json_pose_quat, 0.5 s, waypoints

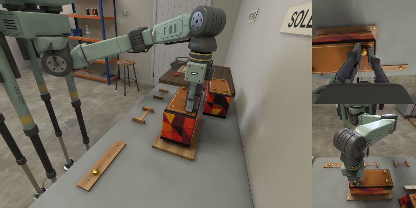R 801 -40 968, 0 -1 -100, -14 -99 1, 16. Base. Camera 804 -490 1209, -23 84 -49, 95 30 6
{"arm": {"position": [0.801, -0.040, 0.968], "rotation": [0.003, 0.998, -0.068, 0.001], "gripper": 0.016}, "base": [0.000, 0.000, 0.000]}

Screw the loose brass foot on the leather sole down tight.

{"arm": {"position": [0.800, -0.040, 0.968], "rotation": [0.003, 0.991, 0.132, 0.001], "gripper": 0.031}}
